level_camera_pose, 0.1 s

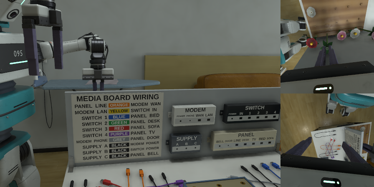R -268 85 666, 0 100 0, 13 0 99, 128. L -174 288 950, 3 99 -15, 98 0 18, 13. Base. Camera 538, 0 23 97, 100 -2 0
R433521417500600500513500599128 L457572488503599485598500518013 B500500500

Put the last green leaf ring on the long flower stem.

L457573489502599485598500518012
